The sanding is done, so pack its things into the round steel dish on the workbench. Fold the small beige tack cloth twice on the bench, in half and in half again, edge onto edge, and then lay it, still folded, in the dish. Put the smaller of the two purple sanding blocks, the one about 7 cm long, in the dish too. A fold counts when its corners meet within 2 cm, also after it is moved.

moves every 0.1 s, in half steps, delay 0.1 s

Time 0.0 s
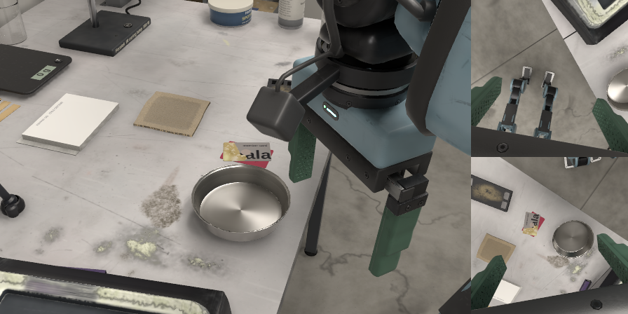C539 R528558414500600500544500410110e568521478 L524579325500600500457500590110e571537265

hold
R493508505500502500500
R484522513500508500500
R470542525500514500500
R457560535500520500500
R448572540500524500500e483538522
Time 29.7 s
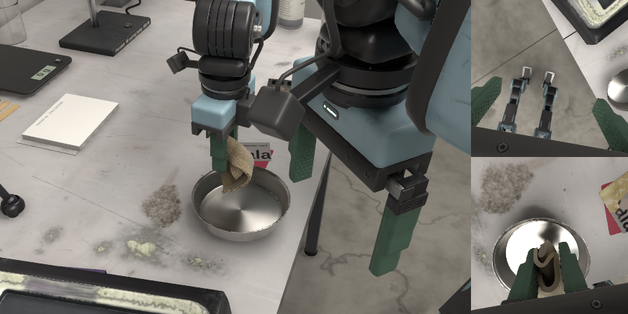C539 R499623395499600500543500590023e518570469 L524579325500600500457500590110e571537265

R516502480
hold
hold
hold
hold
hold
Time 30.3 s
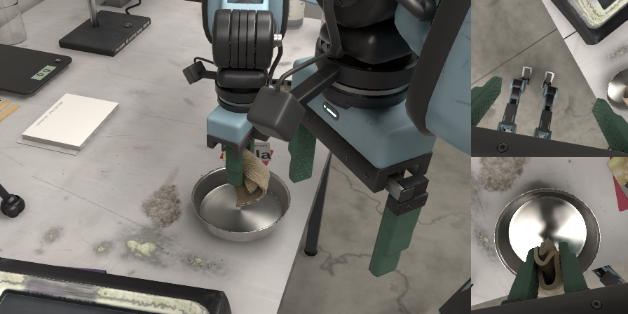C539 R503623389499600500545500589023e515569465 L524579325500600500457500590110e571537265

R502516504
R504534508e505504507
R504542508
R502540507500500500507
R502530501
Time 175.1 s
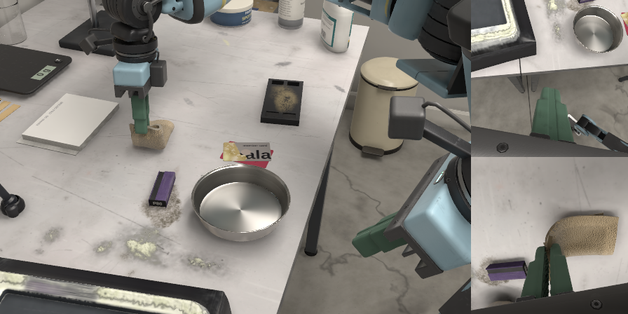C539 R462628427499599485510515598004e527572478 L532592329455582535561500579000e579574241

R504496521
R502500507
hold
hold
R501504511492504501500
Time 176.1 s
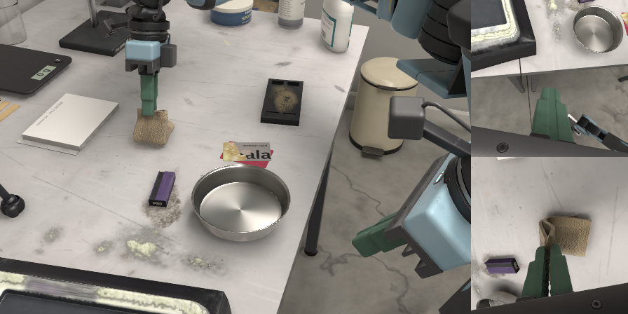C539 R464628438494593465516536592004e539575486 L532592329455582535561500579000e579574241

R504526524467504507500
R504526521467504507500
R502524517471504505500
R501524511476502504514
R501514506486500504500
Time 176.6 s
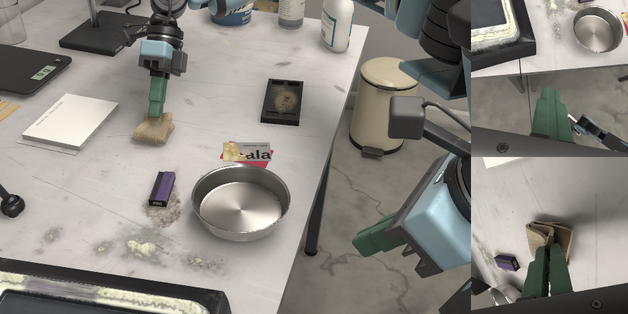C539 R465634445487578439517562576004e547577490 L532592330455582535561500579000e579574241

R500502503
hold
R502494504500500500516
R503486512e507508501
R504476521501502498510e515510504
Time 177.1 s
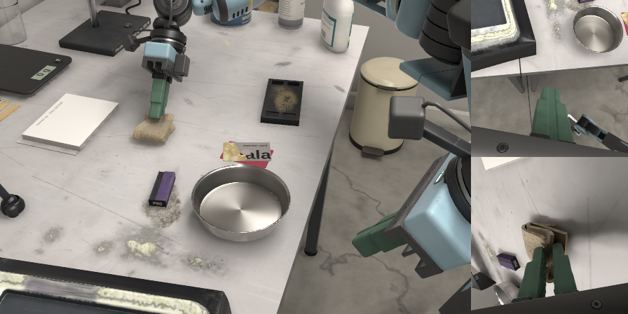C539 R465635446485574435516567573017e547577491 L532592329455582535561500579000e579574241

R504472524504510495500
R502474520506518492505
R500486510509526489500
R497494500511530486506
R497498498511530486500
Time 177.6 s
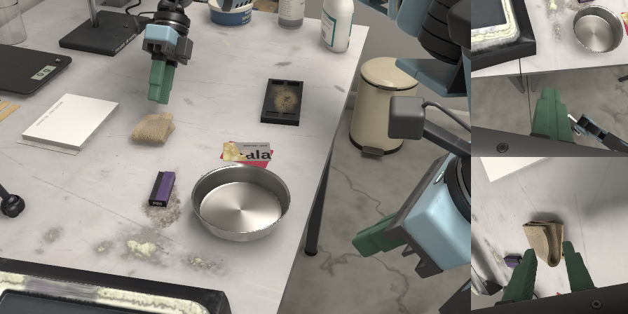C539 R466630451482577439526564573032e552579493 L532592329455582535561500579000e579574241

R498500496511530486506
R500498497510532485500
R498498499510532485506
R498498499511530486500
R500500497511530486506
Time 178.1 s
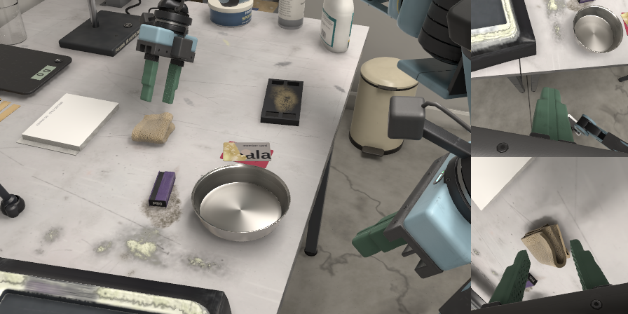C539 R465629450478586455558549565050e552577493 L532592329455582535561500579000e579574241

R500500497510530487500
R500498497510530487506
R500498497510532485500
R500498497510532485506
R500498497511530486500
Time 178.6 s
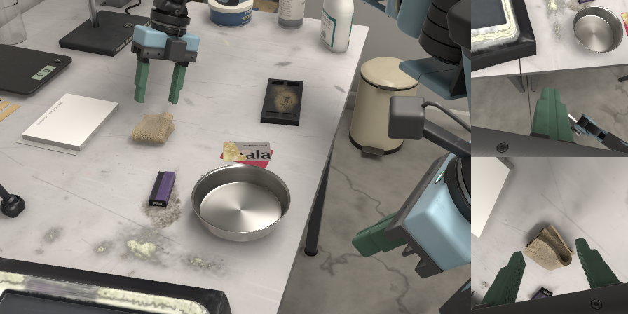C539 R465629450479593470581534548061e549576492 L532592329455582535561500579000e579574241

R501498498511530486505
R501498498511530486500
R501498498511530486506
R501498498511532486500
R502496497511532486506
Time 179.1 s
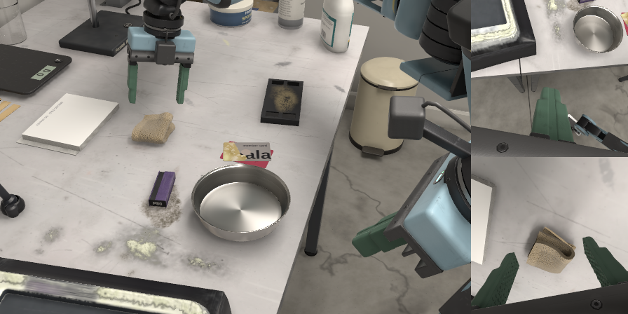C539 R466628449486598485595518525078e543575489 L532592329455582535561500579000e579574241

R502496497510530485500
R502498497510530485505
R502498497510530487500
R502496497510526487500
R501498498506514492500
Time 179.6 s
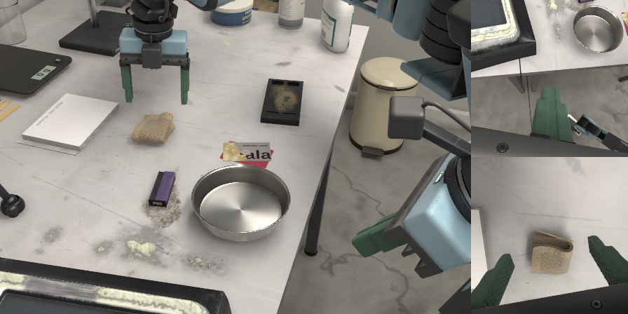C539 R466627448497600497600503497089e536574485 L532592329455582535561500579000e579574241

hold
hold
R500500500500500500500
R501502498500502500497
R499510494500510500500
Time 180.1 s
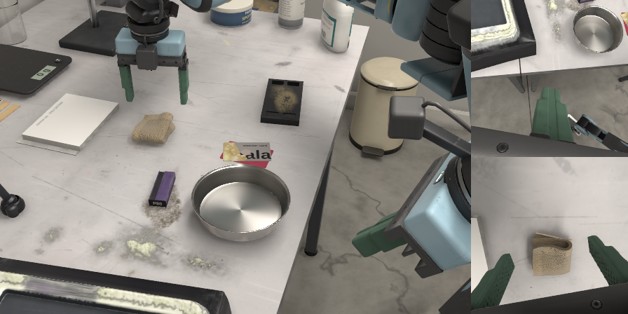C539 R466627448500600500600500490089e534574483 L532592329455582535561500579000e579574241

R499520489500520500500
R497528485500528500500
R498534483500530500497
R497540488499522502500
R499542492499512502500
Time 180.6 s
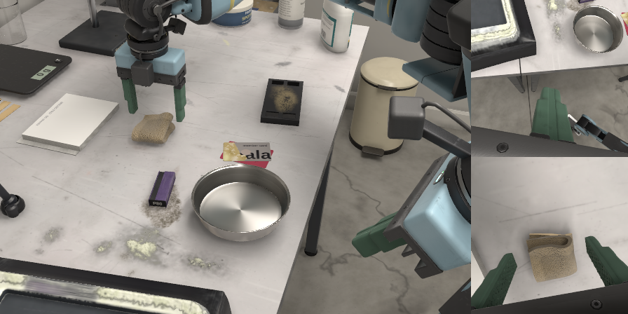C539 R466633445500600500596500471083e533575482 L532592329455582535561500579000e579574241

R500538497500506500500
R498530499
R498518499
hold
hold
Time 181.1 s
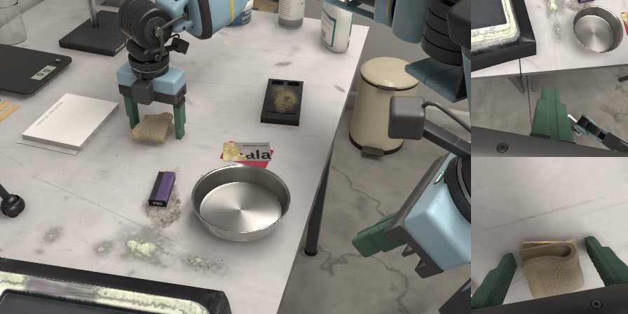C539 R465642444500600500594500465084e531576481 L532592329455582535561500579000e579574241

hold
R502502501500500500479
R502500501500500500460
R502500501500500500468
R500500503500500500490
R502500504500500500490
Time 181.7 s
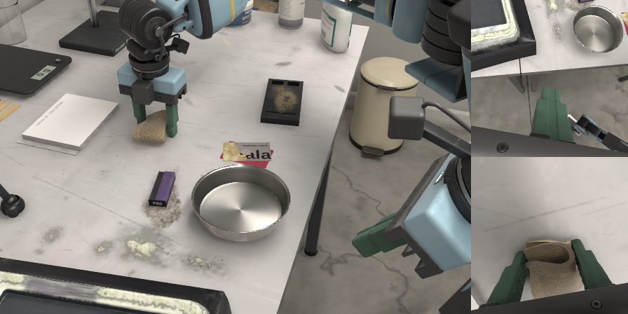C539 R466642444500600500594500465045e532576482 L532592329455582535561500579000e579574241

R502500504500500500490
R500500503500500500490
R502500501500500500490
R502500501500500500490
R500500500500500500497
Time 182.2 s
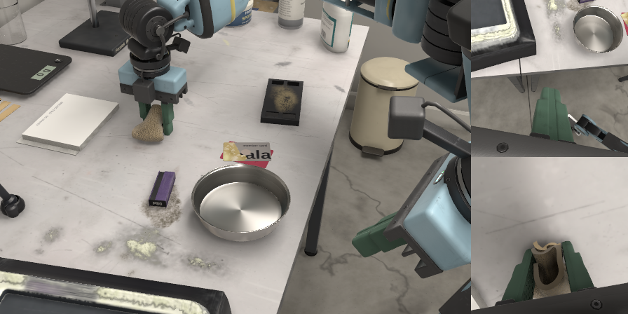C539 R466642445500600500594500465026e532576482 L532592329455582535561500579000e579574241

hold
hold
hold
hold
R502482497500496500500
R505460491500492500500
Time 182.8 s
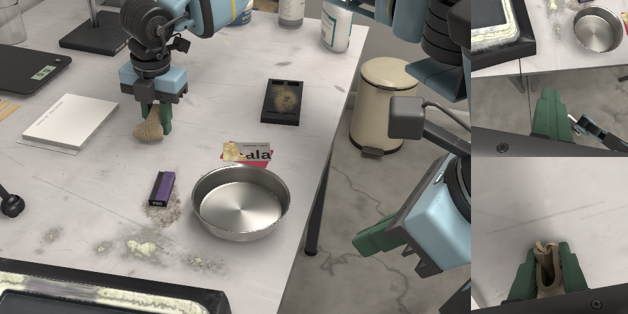C539 R466642445500600500594500465024e532576482 L532592329455582535561500579000e579574241

R511436483500486500500
R518424474500480500500
R529436460500472500500
R537460447500466500500
R539482441501464498500
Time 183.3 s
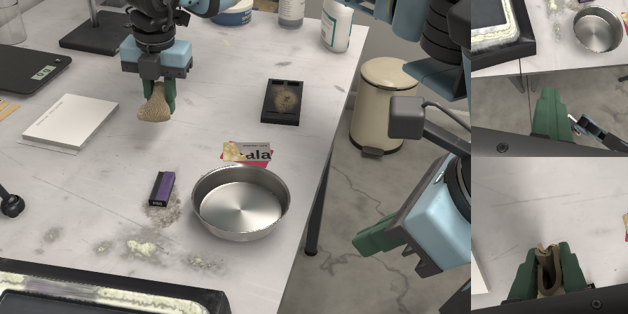C539 R470626438500600500598500481024e533574483 L532592329455582535561500579000e579574241

R540494440501462498500
R541500438498462499500
R541500438498464499500
R541500441500464500500
R541500441500462500500
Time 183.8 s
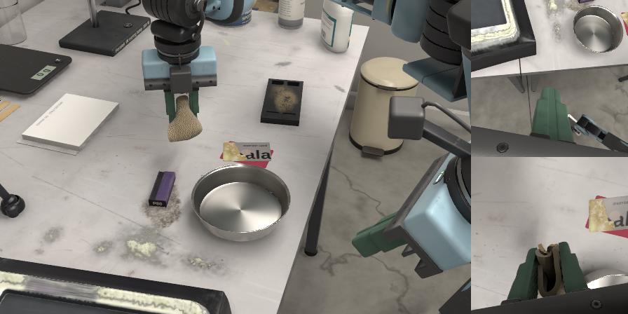C539 R480624423500600500599500513023e530574481 L532592329455582535561500579000e579574241

R540500440498462499500e476492481
R540500440498464499500
R541500441500464500500
R543502439500462500500
R541500438500462500500
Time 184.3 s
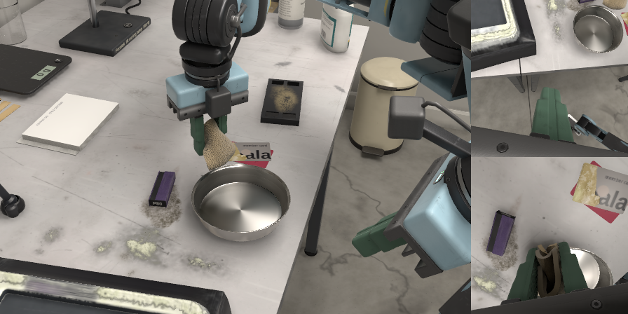C539 R492624407500600500588500547023e524573475 L532592329455582535561500579000e579574241

R539498441498464499500
R533500452500470497500
R524500466500478500500
R513500480500488500500
R505500494
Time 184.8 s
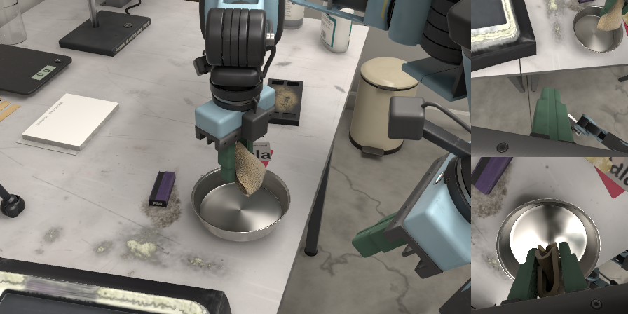C539 R502624392500600500569500572023e516573466 L532592329455582535561500579000e579574241

hold
hold
R500516500
R500534500
R502548501e502508504
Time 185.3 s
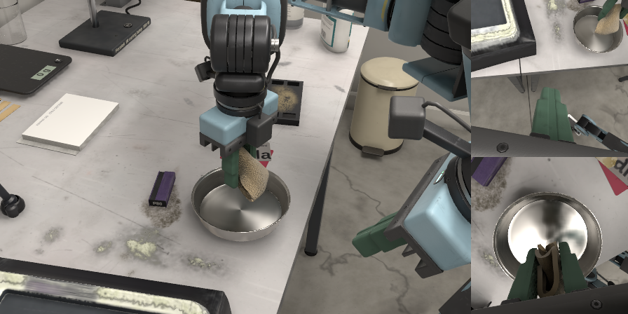C539 R503626390500600500567500575023e515573466 L532592329455582535561500579000e579574241

R502554501
R502546501
R502536501500500500524
R500518500
R500504500500500500534
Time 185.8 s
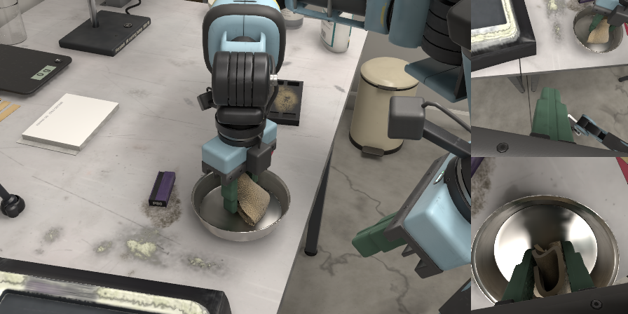C539 R503638390500600500567500575039e516577466 L532592329455582535561500579000e579574241

R500498500
R500496500500500500512
hold
R500496500
R500488500
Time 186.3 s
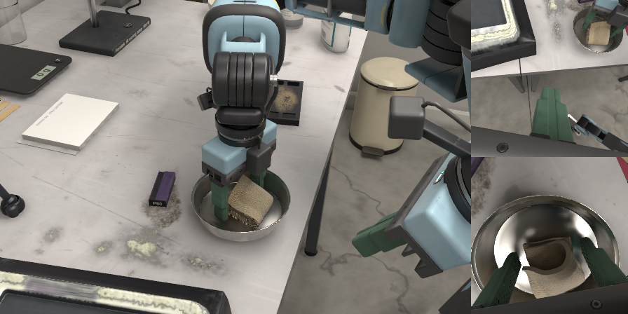C539 R503637390500600500567500575072e516577466 L532592329455582535561500579000e579574241

R500476500
R500462500
R500456500500500500504
R500460500
R500472500
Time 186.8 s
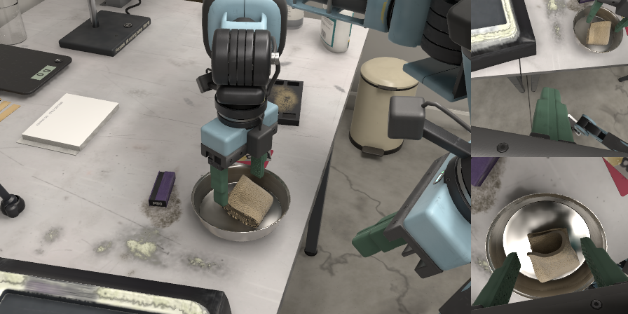C539 R503630390500600500567500575073e516575466 L532592329455582535561500579000e579574241

R500484500
hold
hold
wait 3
R486502504498492499500
R470504509498484496504
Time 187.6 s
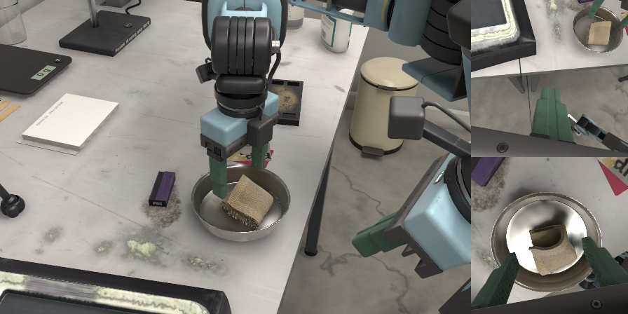C539 R503626390500600500567500575076e516573466 L532592329455582535561500579000e579574241

R455504515496478492500
R445504518496472489504
R440504519496470489500
R440506519496468492503
R438504520496468492500e490496487
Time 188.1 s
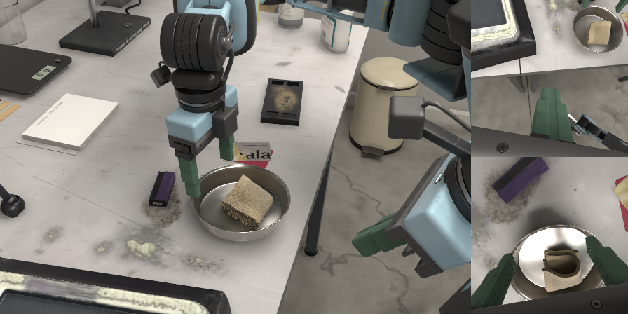C539 R491627394508600498549498587084e516574466 L532592329455582535561500579000e579574241

R438504520495468491503
R440504519495468491500
R441504520496470492500
R452504516498476493500
R466504511498482496500
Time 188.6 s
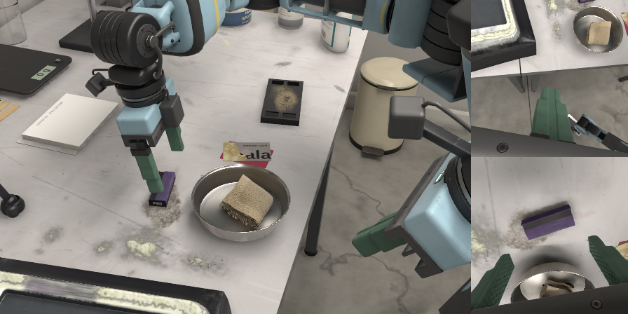C539 R474628400518598497520499598090e512575461 L532592329455582535561500579000e579574241

R482502506
R496500502500498500500
R500498500
hold
R501500498500498500500
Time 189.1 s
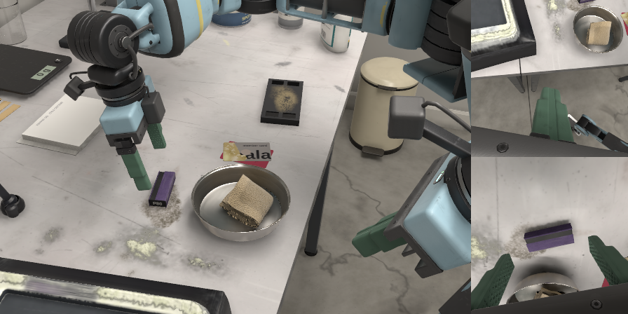C539 R470628401521598497512500599090e511575459 L532592329455582535561500579000e579574241

R513498493500490503500
R527496488499480504500
R537494486498472506500
R543492481497466508497
R545492479497464508500
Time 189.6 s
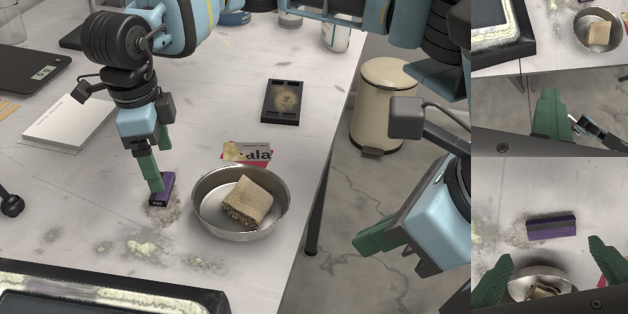C539 R475627399518598500498501600090e512575460 L532592329455582535561500579000e579574241

R545492479498466506500
R545492479496466505500
R545492479495464506500
R546494480497464508500e503492505
R546494480498466506497
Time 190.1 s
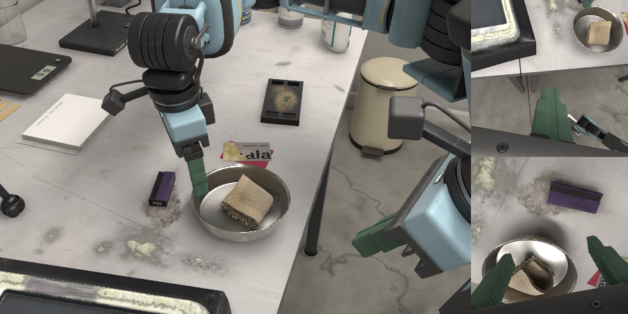C539 R487625393510599501465503594087e513574462 L532592329455582535561500579000e579574241

R545492479498466506500
R545492479498466506500
R545494479497466508500
R542498479495466506500
R534520483498472503500
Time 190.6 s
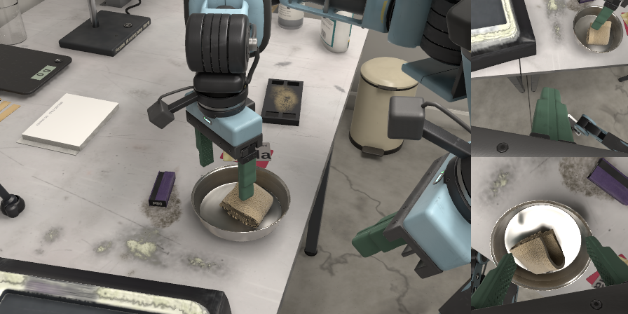C539 R499623388503600501436501577084e513573462 L532592329455582535561500579000e579574241

R524544489499482502500
R512552494499492502500
R503548500
R500542500
R500534500e500506497
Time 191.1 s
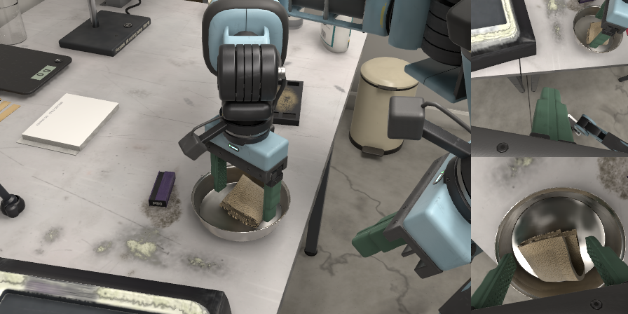C539 R505633385500600500425500566084e512577461 L532592329455582535561500579000e579574241

R500520500
hold
R501510498
hold
R501508498502500501493
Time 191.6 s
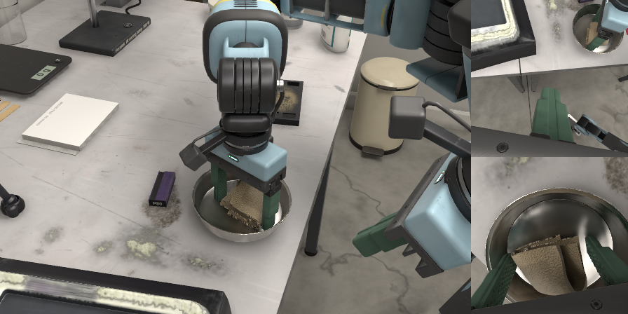C539 R505637385500600499425501566084e513578462 L532592330455582535561500579000e579574241

R500506500
R499502502503500500487
R496496502
R496498502500500500493
R499502502
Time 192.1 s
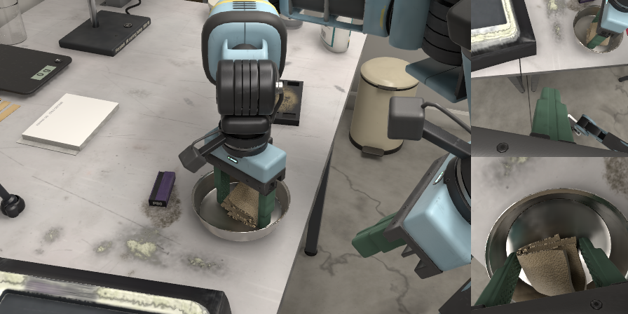C539 R505637385500600500425500566070e512578461 L532592329455582535561500579000e579574241

R499504502
hold
hold
R500500500500500500495
hold
